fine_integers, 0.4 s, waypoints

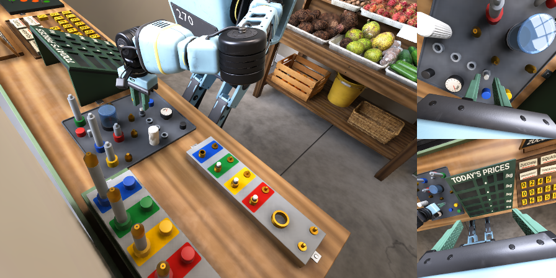R 438 -193 374, 0 0 -100, 0 -100 0, 110. L 435 125 53, 0 0 -100, 30 -95 0, 28. Base. Camera 739 676 575, -53 -43 -73, -72 68 12
43826,-19295,37397,-31390,-1,-49,11000,43544,12510,5321,-31024,-4713,-7,2801,0,0,0

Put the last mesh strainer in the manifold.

43826,-19294,37393,-31390,0,-46,11000,43513,12536,3348,-31025,-4713,-6,2801,-23,6,0
